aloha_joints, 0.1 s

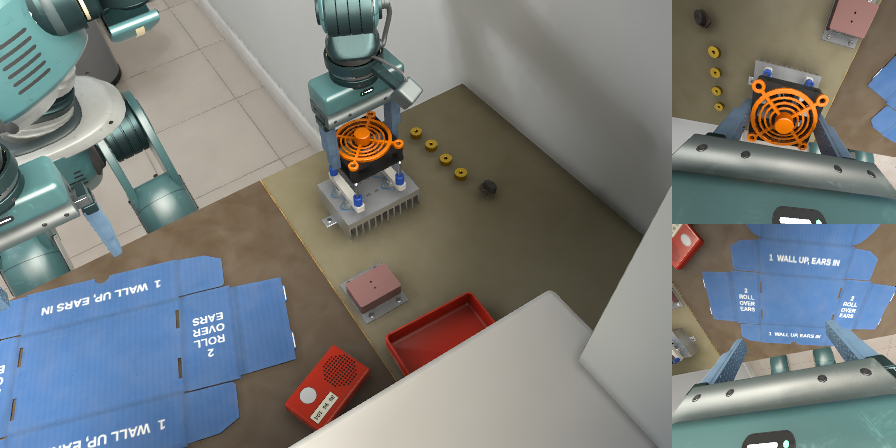R joints 102 12 -84 92 -78 98 -99, 417 13 988, 0 0 -100, 0 -100 0, 110. L joints 93 85 -89 114 92 -94 29, 371 407 903, 1 0 -100, 0 -100 0, 81. Torso joints 310. Base. Camera 872 147 1459, -57 23 -79, 49 86 -10
[1.627, 1.476, -1.545, 1.986, 1.603, -1.638, 0.512, 0.73, 1.774, 0.217, -1.464, 1.604, -1.366, 1.713, -1.729, 1.00, 0.310, 0.000, 0.000, 0.000]

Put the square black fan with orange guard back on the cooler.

[1.620, 1.477, -1.549, 1.987, 1.598, -1.628, 0.511, 0.70, 1.774, 0.217, -1.464, 1.604, -1.366, 1.713, -1.729, 1.00, 0.310, 0.000, 0.000, 0.000]
